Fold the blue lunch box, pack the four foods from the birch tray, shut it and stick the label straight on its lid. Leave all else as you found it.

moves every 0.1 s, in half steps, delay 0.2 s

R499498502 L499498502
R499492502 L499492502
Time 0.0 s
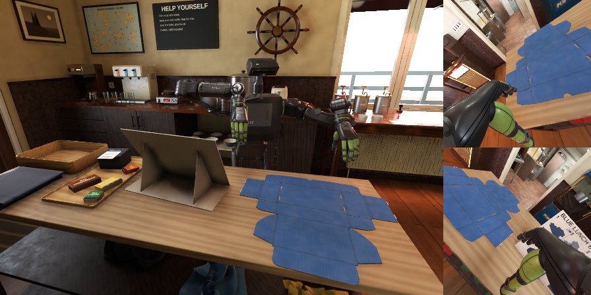C521 R523582501500600500499500400096t515488623i521606624m504606625r487607622l472604602e450535554 L629596480500600499500501600096t515512623i521394624m504394625r487393622l472396602e671586557

R499478502e500482500 L499478502e498482499
R499464502e500466500 L498462503e500464500
R499460502e500460500 L499458502e500460500
R498470503e498468499 L499468502e500468500
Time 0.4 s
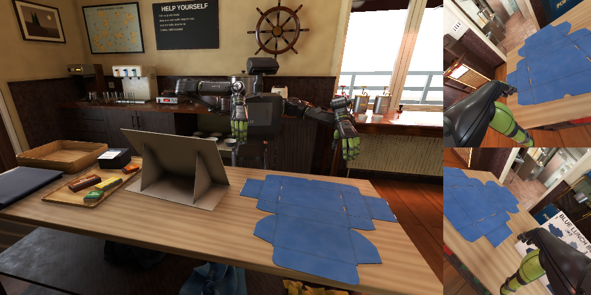C521 R523577501500600500499500400096t515488623i521606624m504606625r487607622l472604602e451531554 L629591480500600499500501600096t515512623i521394624m504394625r487393622l472396602e671582556

R498484503 L499484502
hold
hold
R499496502
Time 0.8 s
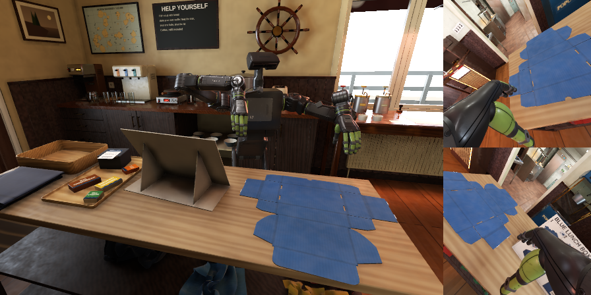C521 R523574501499600500499500400096t515488623i521606624m504606625r487607622l472604602e450527554 L629588480500600499500501600096t515512623i521394624m504394625r487393622l472396602e671578557

hold
hold
B502505497
B506514492
B512525486
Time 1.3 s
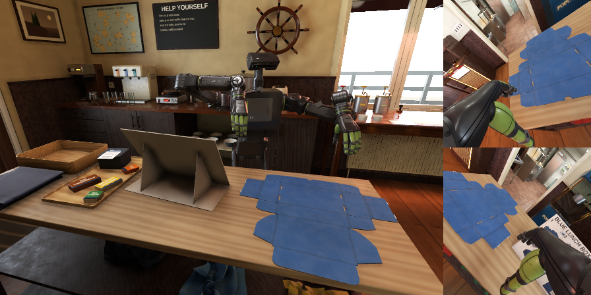C521 R523574501500600500499500400096t515488623i521606624m504606625r487607622l472604602e451527554 L629588480500600499500501600096t515512623i521394624m504394625r487393622l472396602e671578556

B517535481
B521544476
B524551473
B526556470
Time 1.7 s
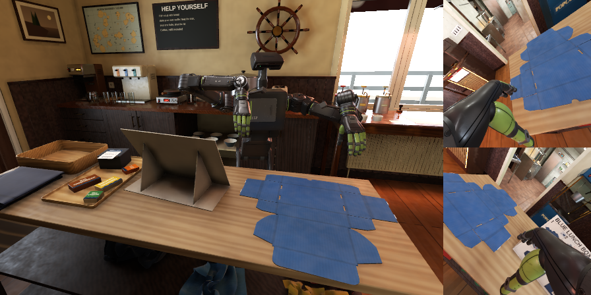C521 R529574497500600500494500400096t515488623i521606624m504606625r487607622l472604602e462527553 L634588472500600499505501600096t515512623i521394624m504394625r487393622l472396602e682578543

B528558468
B528559467
B528557468
B526554470
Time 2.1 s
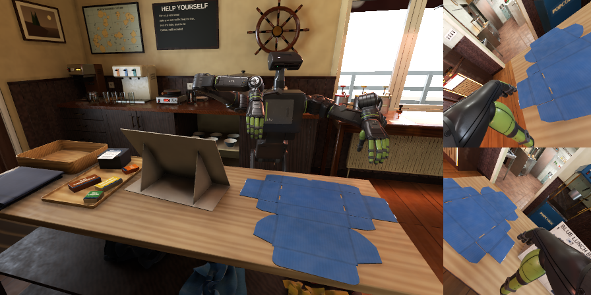C521 R543574488500600500485500401096t515488623i521606624m504606625r487607622l472604602e481527550 L645588452500600499514501599096t515512623i521394624m504394625r487393622l472396602e699578519

B524549472
B520542477
B516534481
B510524487
